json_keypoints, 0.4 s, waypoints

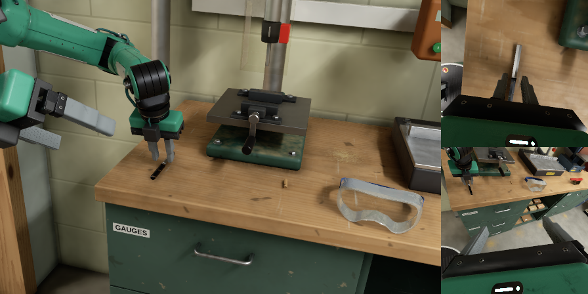R 506 -40 254, 48 69 -54, 86 -27 43, 110. L 457 371 31, 3 29 -96, 100 3 5, 27. Camera 815 -495 484, -22 88 -41, 96 27 6
{"right": {"points": [448.1, -122.7, 319.1, 449.6, -22.6, 226.3, 562.0, -57.3, 281.8]}, "left": {"points": [453.1, 336.0, 145.5, 480.7, 371.9, 31.9, 433.7, 370.4, 29.7]}}

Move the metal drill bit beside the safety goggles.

{"right": {"points": [448.3, -122.8, 318.9, 449.9, -22.7, 226.1, 562.2, -57.4, 281.7]}, "left": {"points": [454.0, 336.3, 129.8, 481.6, 372.2, 16.2, 434.5, 370.7, 14.0]}}
